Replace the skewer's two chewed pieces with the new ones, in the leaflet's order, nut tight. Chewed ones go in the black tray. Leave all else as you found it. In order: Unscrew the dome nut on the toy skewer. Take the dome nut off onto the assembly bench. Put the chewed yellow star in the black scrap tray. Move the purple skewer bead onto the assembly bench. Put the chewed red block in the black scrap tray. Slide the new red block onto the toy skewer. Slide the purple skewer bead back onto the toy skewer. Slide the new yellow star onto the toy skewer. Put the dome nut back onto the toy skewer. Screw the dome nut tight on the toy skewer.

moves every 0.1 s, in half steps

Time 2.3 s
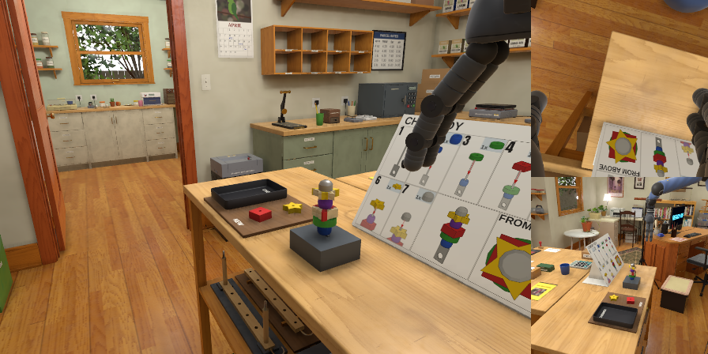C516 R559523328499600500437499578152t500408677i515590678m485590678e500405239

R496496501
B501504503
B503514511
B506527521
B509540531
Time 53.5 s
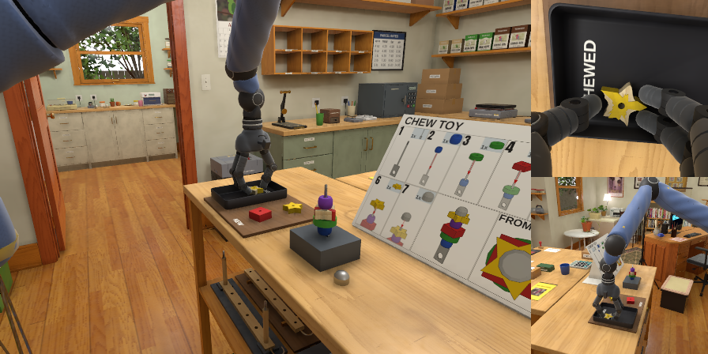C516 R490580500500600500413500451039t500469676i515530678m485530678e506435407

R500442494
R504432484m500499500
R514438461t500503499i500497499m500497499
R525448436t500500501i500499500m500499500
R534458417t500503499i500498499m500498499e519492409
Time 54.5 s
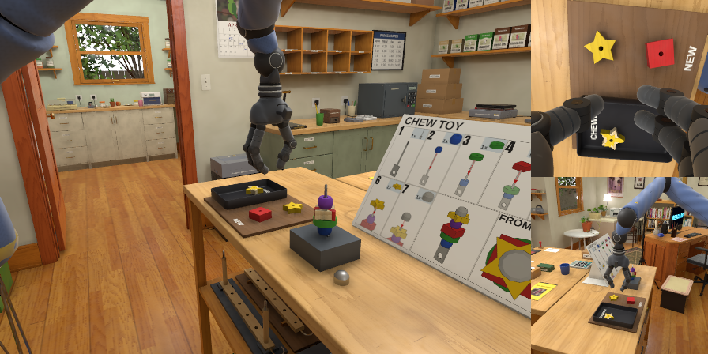C516 R504556468500600501413500451035t500471677i515528678m485528678e509425366

R539460405e504508399
R539460403498502499500e500510398
R539458405e498514401
R537460406
R539464405
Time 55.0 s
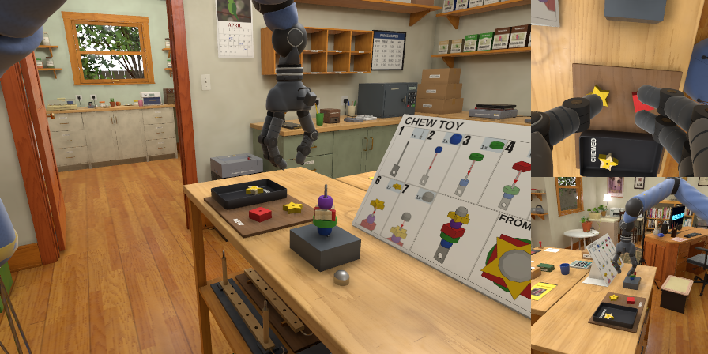C516 R514546443500600501412501452036t500470677i515529678m485528678e509429337

R541470405
R543478402496502499500
R542488400
R538496410e490536422
R532500422e478506440
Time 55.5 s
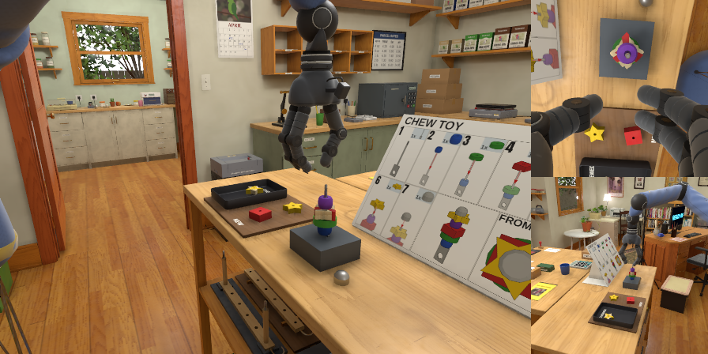C516 R524542420499600501412500453036t500470677i515529678m485528678e507439312

R524500439498502499500e472478460
R515498458e474468476
R508496477e485478492
hold
R499498498
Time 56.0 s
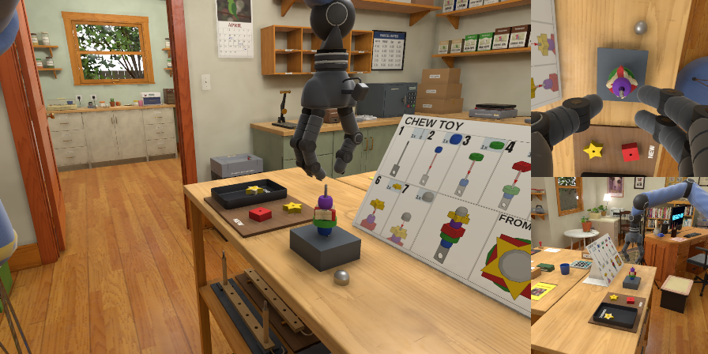C516 R529543409500600500412500453036t500470677i515529678m485528678e502433306

hold
R496498499
R496508499e497492505
R498522499e493478512
R498536499e493474519
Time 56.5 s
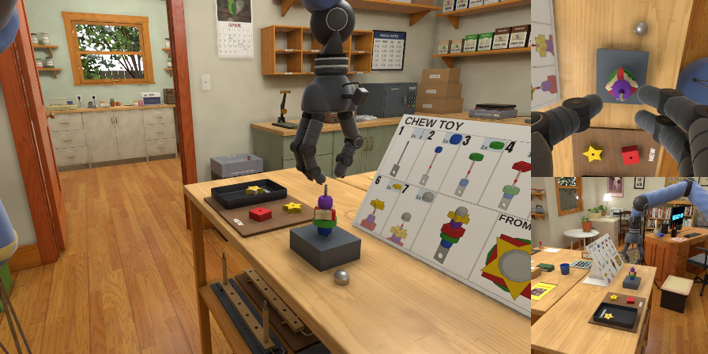C516 R530545409500600500412500453036t500470677i515529678m485528678e501430307

R498546499e497482520
R498548499e506500513
R498542499t500504500i500496500m500496500
R498530499t500505500i500495500m500495500
R496518499t500505500i500495500m500495500
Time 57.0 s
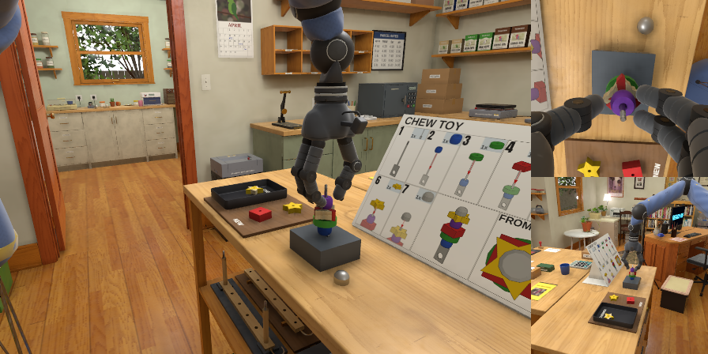C516 R530557409500600500412500453031t500473677i515526678m485526678e502429311

R496504499t500505500i500495500m500495500
Rt500505500i500495500m500495500
Rt500505500i500495500m500495500
Rt500501500i500495500m500498500
Rt500503499i500498499m500498499
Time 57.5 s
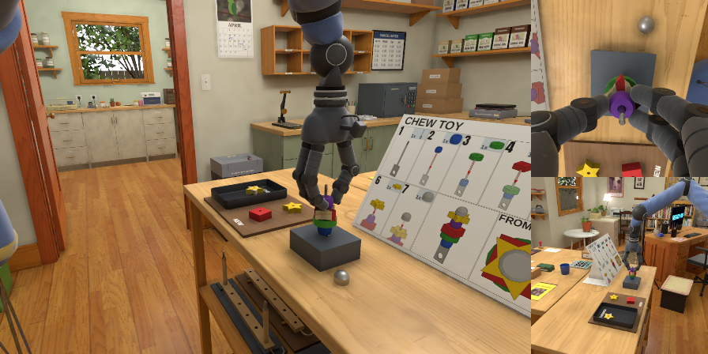C516 R530558409500600500412500453021t500478677i515521679m485521679e502430311

Rt500506497i500497498m500496498
Rt500509497i500496498m500494498
Rt500507498m500496499
Rm500495499
R498482499t500506498
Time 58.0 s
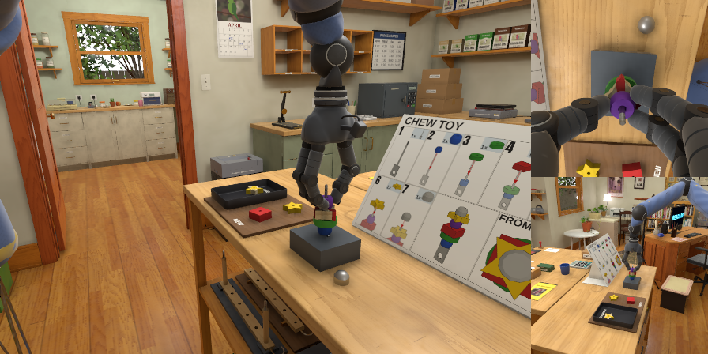C516 R530558409500600500412500453019t500479677i515521678m485521678e502430311

R498464499i500495498
R496446501
R496438499m500494498
R499436496
R499442488t500507498i500494499
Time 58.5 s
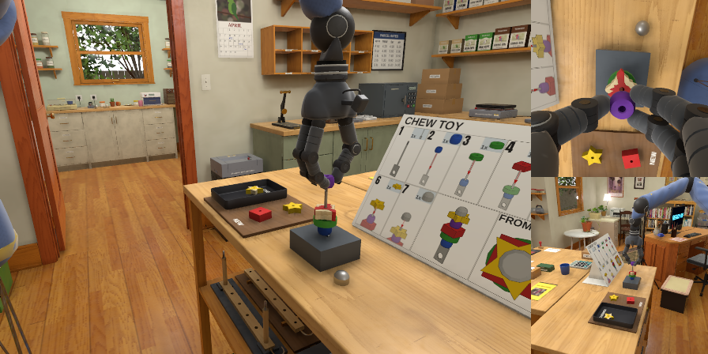C516 R530546408500600500412500453019t500479677i515520678m485520678e497424309

R506462469t500507497
R512482447t500508497
R519500422i500493498m500494498e468490453
R524508403e458482448
R524526402e469504444
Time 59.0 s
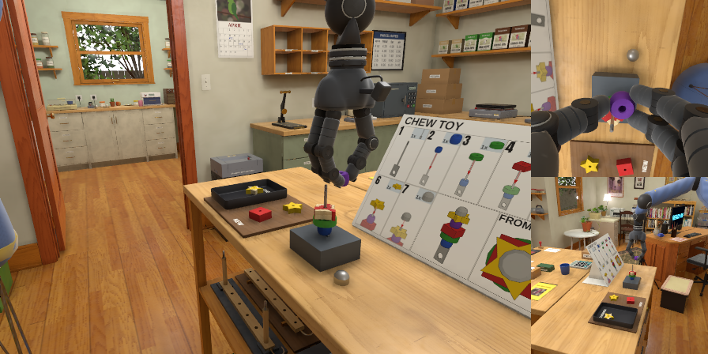C516 R534542393500600500412500453018t500479676i515520678m485520678e489421297

R520552411
R518576426
R516590439
R510594449
R508594454
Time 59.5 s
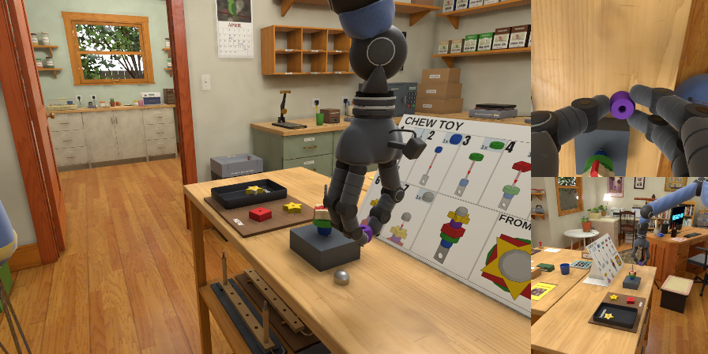C516 R539559375499600501412500453018t500479676i515520678m485520678e489431286

R504586470
R502578485
R499562496
R496548499
R496532499
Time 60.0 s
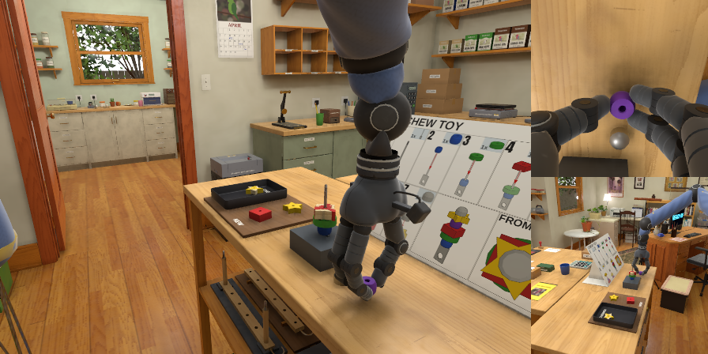C516 R540581370500600500412500453018t500479676i515520678m485520678e494442286

R496518499t500506498i500495498m500495498
Rt500502499i500498499m500498499
Rt500499500i500501500m500501500
Rt500498500i500502500m500502500
Rt500497500i500504500m500504500
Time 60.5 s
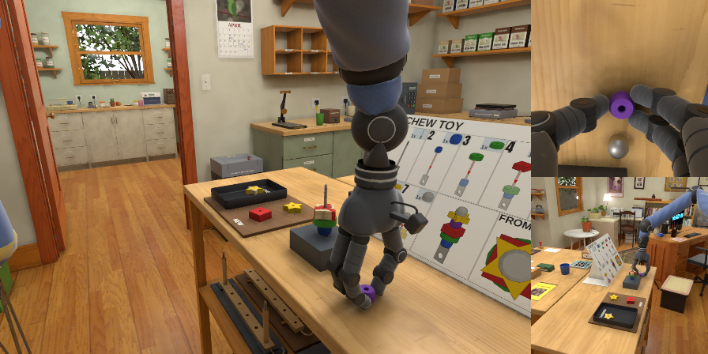C516 R540584370500600500412500453021t500478677i515521678m485521678e495443286

Rt500496500i500504500m500505500
Rt500494500i500506500m500506500
Ri500504500
hold
hold
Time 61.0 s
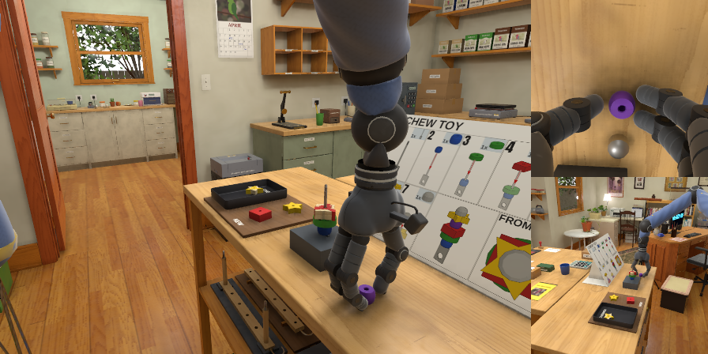C516 R540584370500600500412500453034t500471677i515527678m485528678e495443286

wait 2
R498480501
R498462501
R498438501
R495420504t500496500i500504500m500504500
R492406517t500489500i500511500m500511500
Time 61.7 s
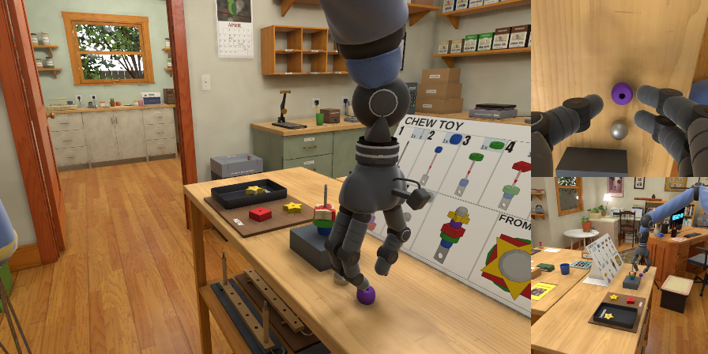C516 R540576370500600500412500453035t500471677i515528678m485528678e491437285

R490400530
R485404542e490460522
R483406549
R481412557
R477424565
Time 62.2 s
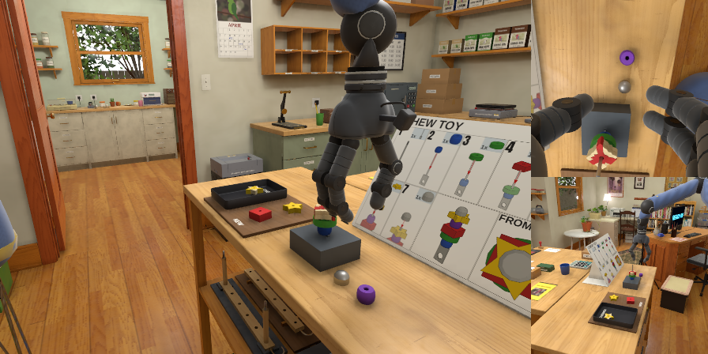C516 R537549381501600500412501453056t500460677i515538678m485538678e487425290

R473448581
R470472592
R472492591
R473500581
R479502558
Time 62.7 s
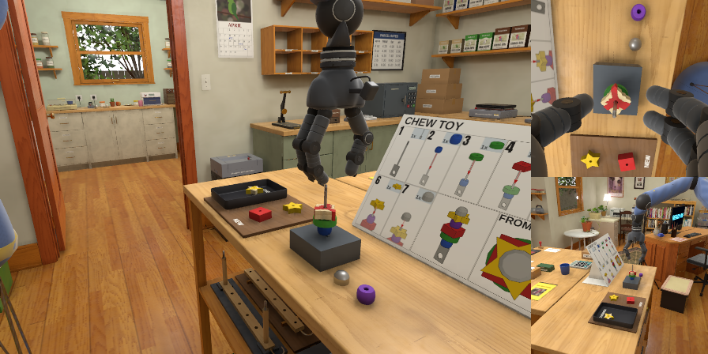C516 R531542403500600499412500453056t500460677i515538678m485539678e493420306

R484500538
R490498517
hold
hold
R498506501500522500500
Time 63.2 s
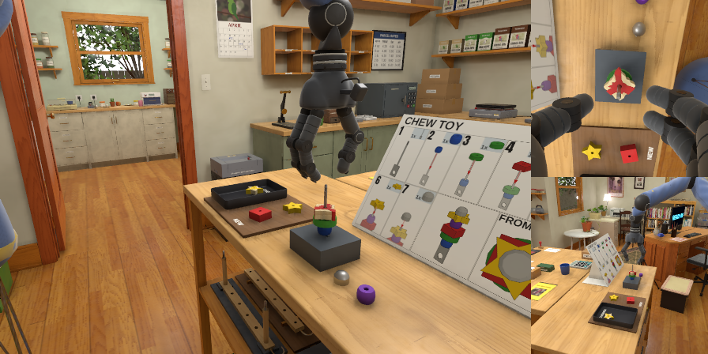C516 R529543408500600500412500453056t500460677i515538678m485539678e495419310

R498518501500546500500
R498532501502566499500
R496542501502576499500
R496550499500570500500
R496554499499552498500
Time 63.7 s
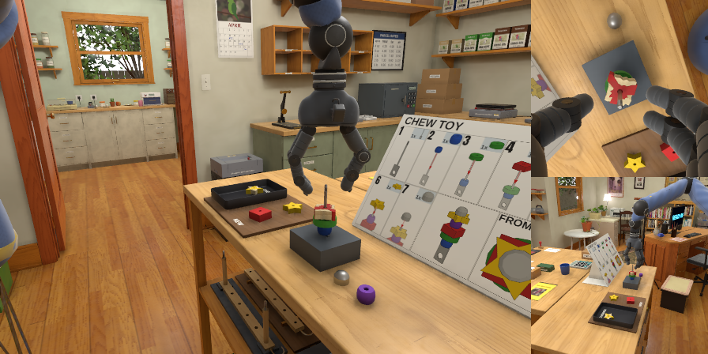C516 R529551409500600500400500501056t500460677i515538678m485539678e500428310

R496550501499528498500
R496542501t500504500i500496500m500496500
R498530501t500505500i500495500m500495500
R496518499t500505500i500495500m500495500
R498506499t500505500i500495500m500495500
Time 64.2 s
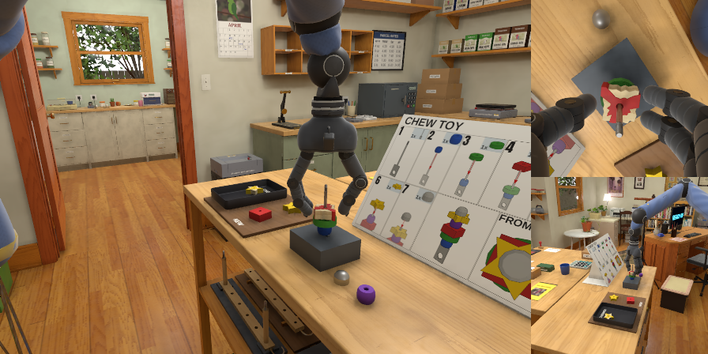C516 R529563409500600499402500519048t500464677i515534678m485535678e504433311

Rt500505500i500495500m500495500
Rt500505500i500495500m500495500
Rt500505500i500495500m500495500
Rt500500499i500499500m500499500
Rt500504499i500497499m500498499
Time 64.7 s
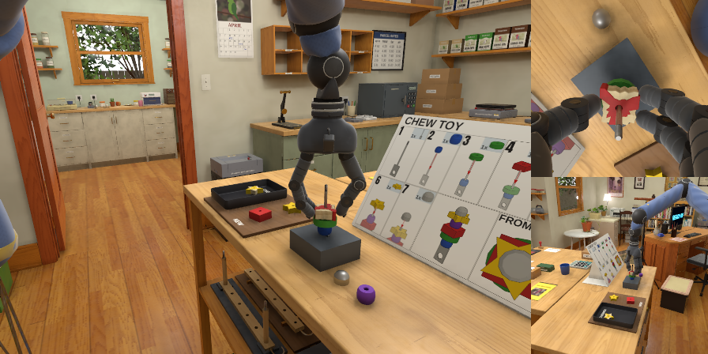C516 R529563408500600500402500519039t500468677i515530679m485530678e504433311

Rt500507498i500495499m500496499
Rt500510497i500493498m500494498
hold
R496494499t500509498i500492498m500493498
R496480499
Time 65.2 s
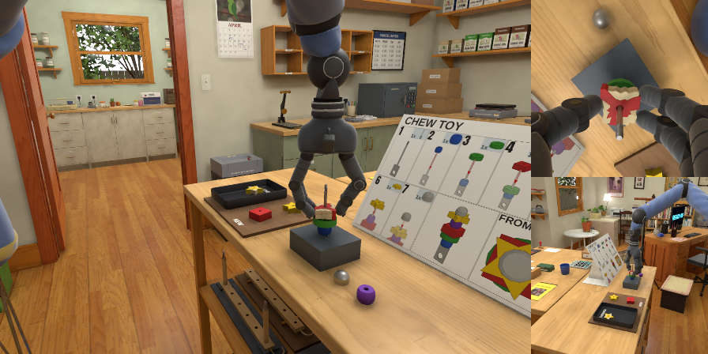C516 R529563408500600500402500519038t500470676i515530678m485530678e504433311

R498464499
R498446501
R496438501
R496432501
R496434501
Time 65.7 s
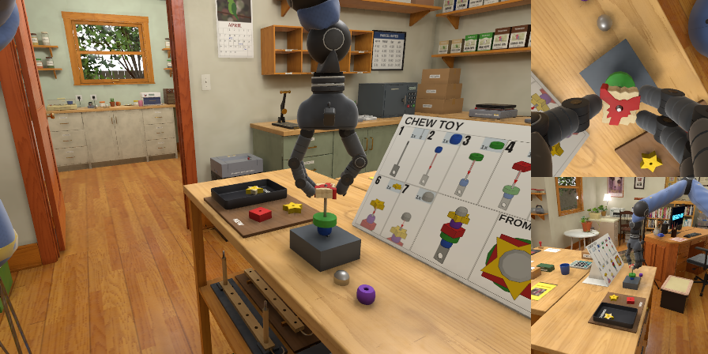C516 R529550408501600500402501519038t500470676i515530678m485530678e500428309

R493440506
R488452516501498502500
R475474536501494502500
R463490559500490500500
R452502578500486500500
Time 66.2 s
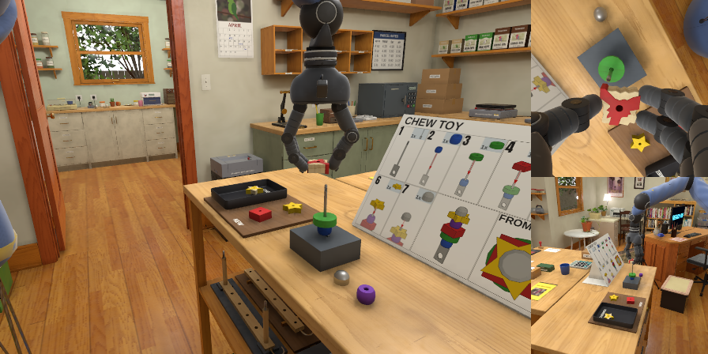C516 R526541414500600500401500516038t500470676i515530678m485529678e498420315

R445506591500484500500
R442514594500480500500
R442524594502478499500
R443532591502476501500
R445538589502474501500
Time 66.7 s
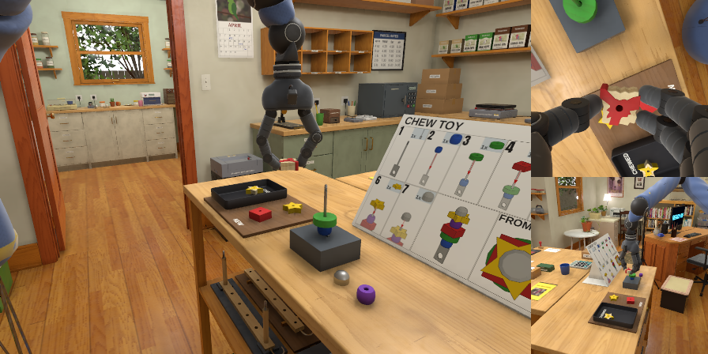C516 R511547440501600499400501497038t500470676i515530678m485529678e500413341

R445540589502472501500
R445540589502472501500
R446538588502474501500
R446538588504474501500e515528594
R446538586504476501500e523544585
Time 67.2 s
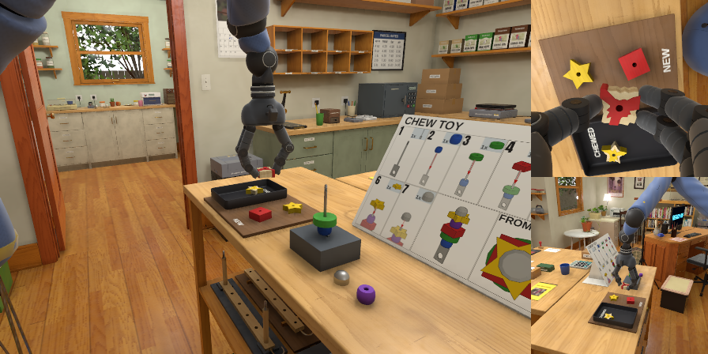C516 R497558463500600499404500473038t500470676i515530678m485529678e501413370

R449538583502478499500e517542587
R452538578502480499500e520548582
R456536571502482501500e528566567
R468532549502488501500e534570540
R483528526502490499500e526552524
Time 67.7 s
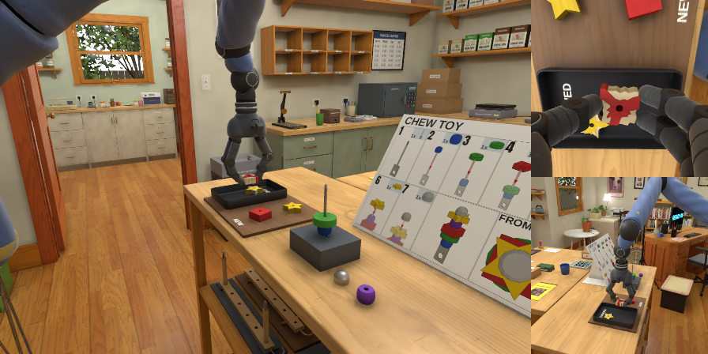C516 R486568482500600499410499457038t500470676i515530678m485529678e506426390

R492516509
R494504502
hold
R496496501
R498498501
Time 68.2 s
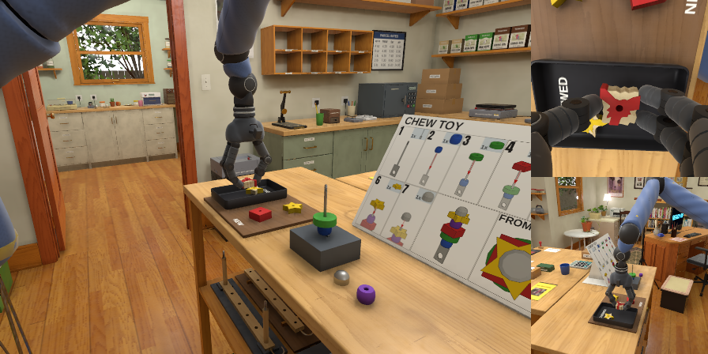C516 R485570483500600500411500455038t500470676i515530678m485529678e507428392

R499510498502498501500
R498524494502496501500
R498536494
R497540497
R496534499
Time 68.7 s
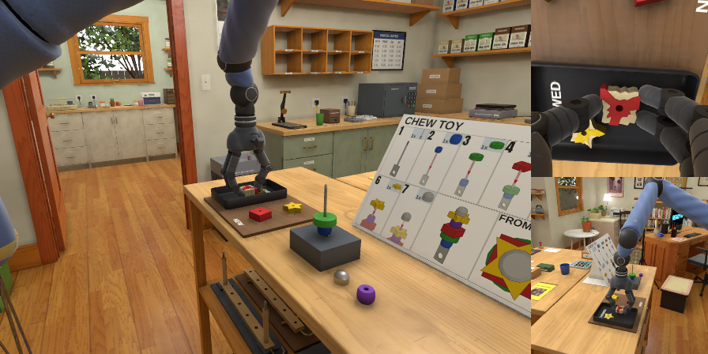C516 R485578483499600501411500454038t500470676i515530678m485529678e509432393

R498522499499500498500t500507498i500494498m500495499
R498508499t500503499i500498499m500498499
Rt500499500i500501500m500501500
Rt500498500i500502500m500502500
Rt500497500i500503500m500503500
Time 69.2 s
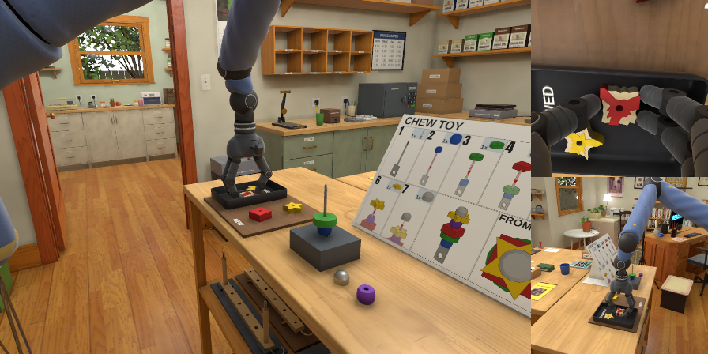C516 R485581483500600500411500454041t500468677i515531678m485531678e509434394

R498496501t500496500i500504500m500504500
Rt500495500i500505500m500504500
hold
Rt500498500i500502500m500502500
hold
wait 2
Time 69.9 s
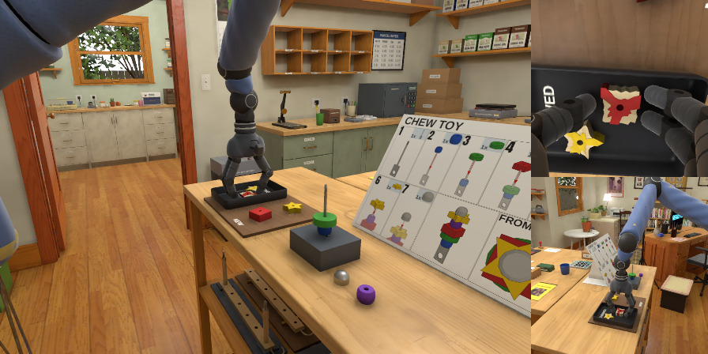C516 R485581483500600500411500454051t500463677i515536678m485536678e509434395

R498482499
R498464499
R498446492
R501440483500498500500t500497500i500502500m500503500e498480463
R508454462500494500500e505490446
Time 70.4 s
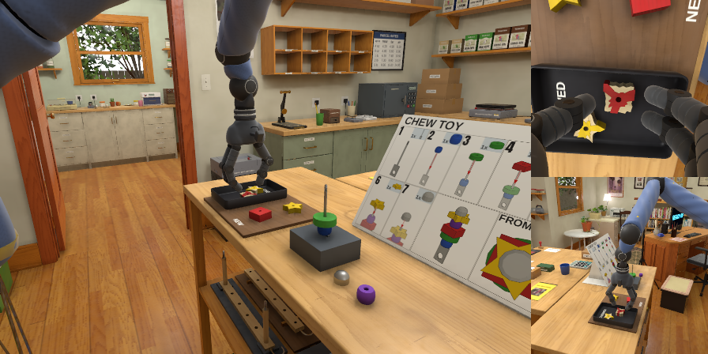C516 R486572481500600501412501453052t500462677i515536678m485536678e508429389

R516476439498490501500t500498500i500502500e514500433
R524494416498484501500
R529500404500480500500
R526504403500478500500
R521504415498478501500
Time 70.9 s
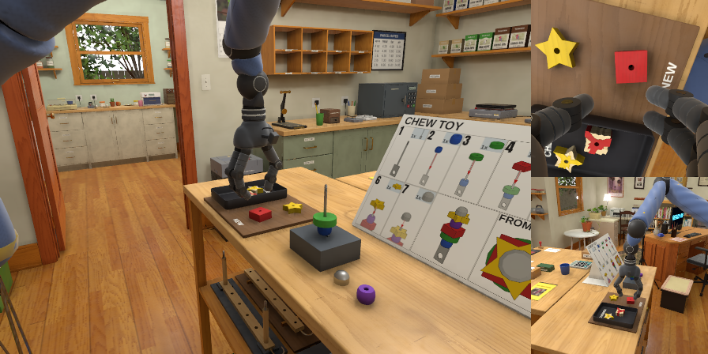C516 R493570458499600501421500439056t500460677i515538678m485539678e512430366

R514510442498482499500
R507514467498486499500
R502510487
R499502496
hold
hold
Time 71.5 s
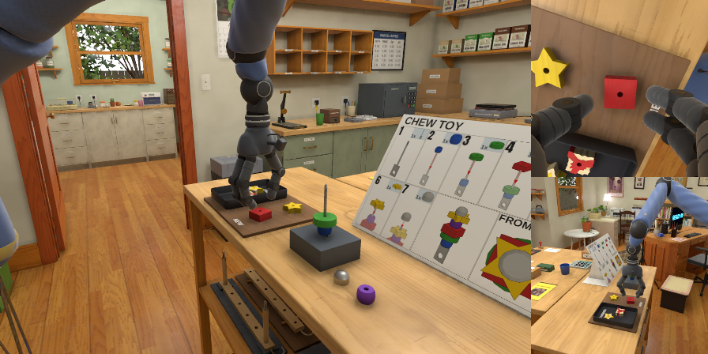C516 R495573452500600500426500433056t500460677i515538678m485539678e513432359

R497510497500498500500
R497524497500496500500
R499534496e513528509
R498536499t500504500i500496500m500496500e513528511
R498528499t500505500i500495500m500495500e510524507
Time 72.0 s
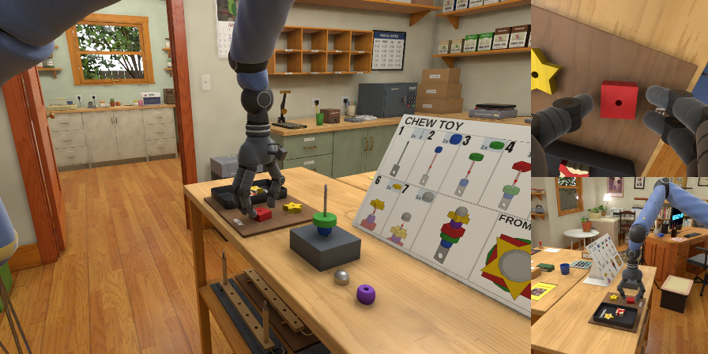C516 R495579451500600500427499431055t500461677i515538678m485538678e515435361

R498518499t500505500i500495500
Rt500505500i500495500m500495500
Rt500505500i500495500m500495500
Rt500505500i500495500
Rt500505500i500495500m500496500
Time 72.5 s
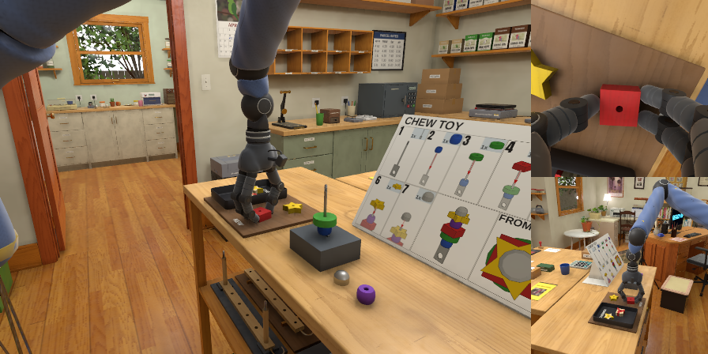C516 R495582451500600500427500431041t500468677i515531678m485531678e515437361

Rt500499500i500499500m500499500
Rt500503499i500497499m500498500
Rt500507498i500494498m500495499
Rt500510497i500493498m500494498
R496496499
R496482499t500510497i500493498m500494498
R498464499t500509498
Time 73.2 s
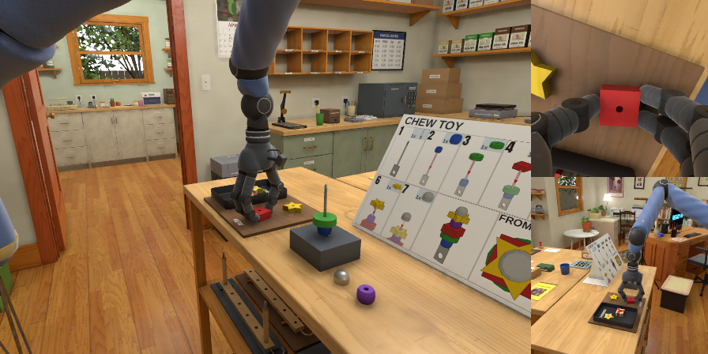C516 R495581451500600500427500432038t500470676i515529678m485530678e515436361

R499440496
R504422491
R519416474499502498500
R535420456499506498500e489492420
R544424444498510501500
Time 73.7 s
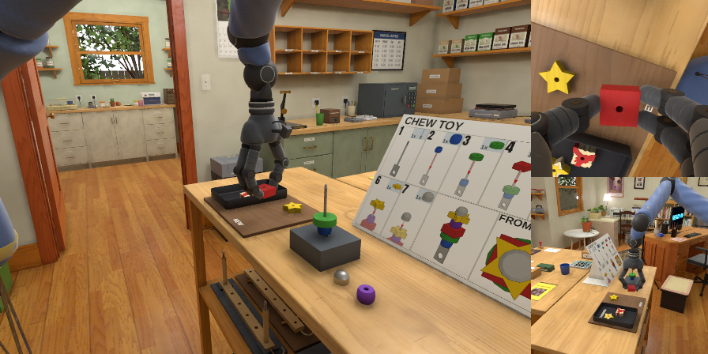C516 R499563446501600501426501433038t500470676i515529678m485530678e511430347

R551426437498512501500
R551426437498514501500
R551428437498516499500
R555436432498518499500e491522417
R558452427498518499500e492528421
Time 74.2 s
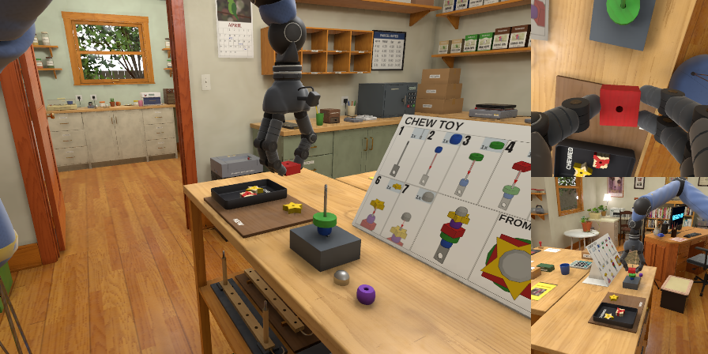C516 R513545429500600501418501443038t500470676i515529678m485530678e507432323

R558474427498516499500e484510436
R552488435498514499500e473482456
R539496449498510499500e471466477
R526496467498508499500e476466490
R511496482e487478498
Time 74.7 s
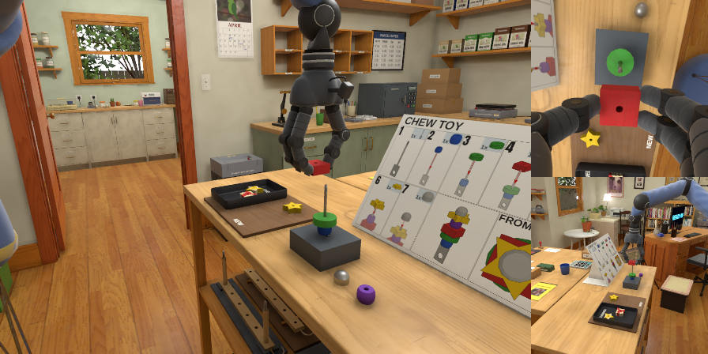C516 R525542415500600501412500452038t500470676i515529678m485530678e501429311

hold
hold
R498496499499500498500
R499496498
R503498489e493492496
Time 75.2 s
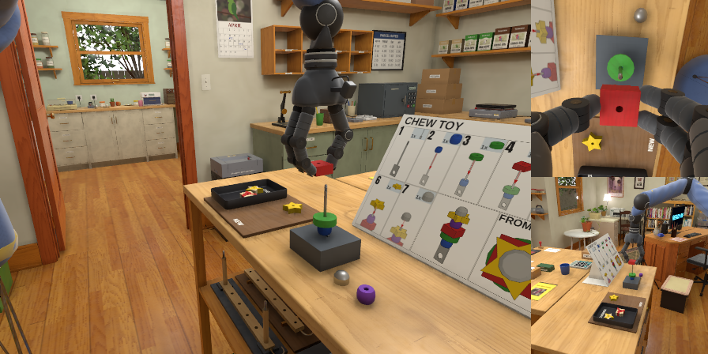C516 R526542414500600500412500453038t500470676i515529678m485530678e500427311

R508502477e483480492
R511504472e488490487
R509508474
R506512484
R502512493
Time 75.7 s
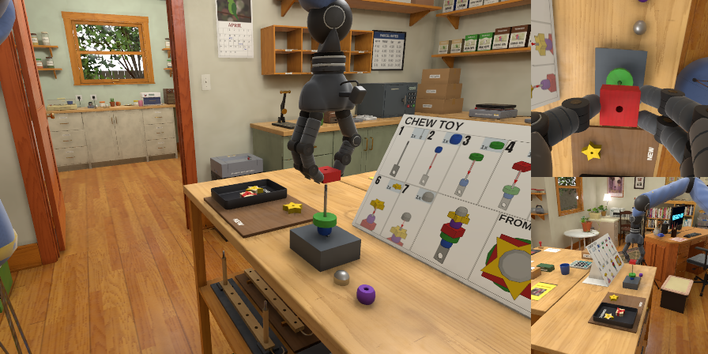C516 R529544408500600500412500453038t500470676i515529678m485530678e498426308

R498510499
R496512501
R496520499
R498530499
R498538499
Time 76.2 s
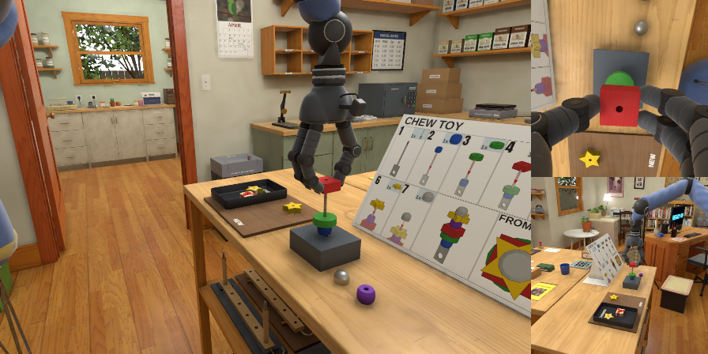C516 R529550408500600500412500453038t500470676i515529678m485530678e500428308

R498544501
R498546501
R496542499
R496532499
R498520501t500507498i500494499m500495499
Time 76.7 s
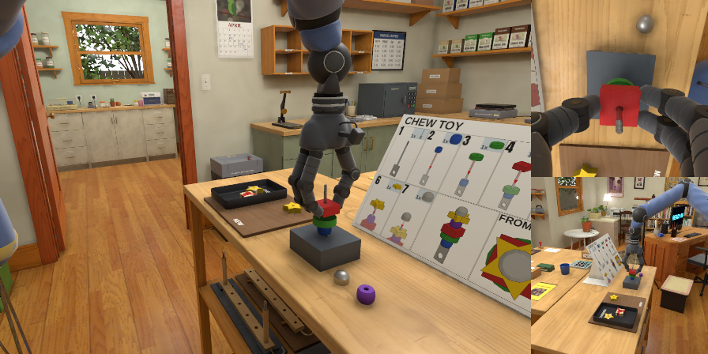C516 R529562408500600500412500453038t500470676i515529678m485530678e504434310

Rt500502500i500498500m500498500
Rt500499500i500501500m500501500
R496494499t500498500i500502500m500502500
Rt500497500i500503500m500504500
Rt500496500i500504500m500504500
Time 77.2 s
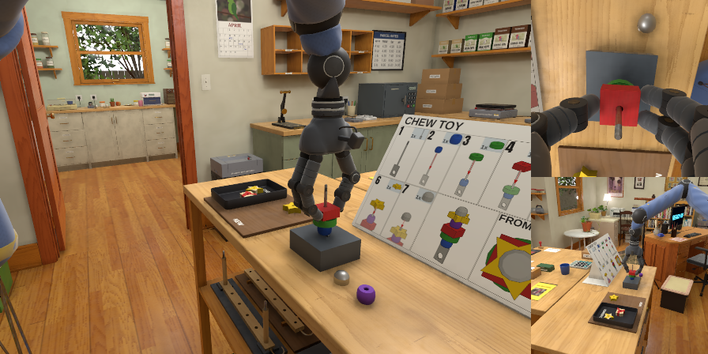C516 R529563408500600500412500453041t500468677i515531678m485531678e504434310

Rt500494500i500506500m500505500
hold
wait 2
Rm500501500
hold
hold
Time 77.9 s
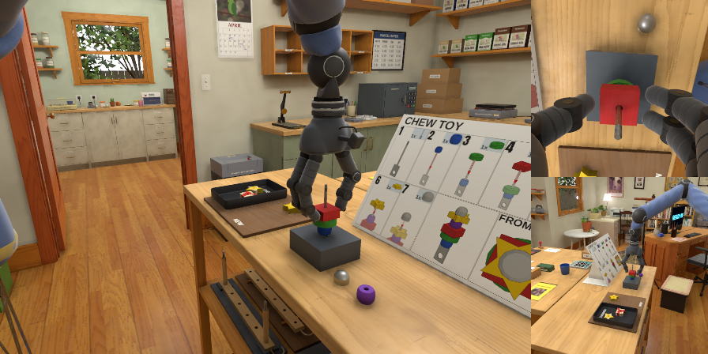C516 R529563408500600500412500453054t500461677i515537678m485537678e504435310

R498480501
R498462499
R496444499
R496436499t500505500i500495500m500496500
R498432501i500494500m500495500
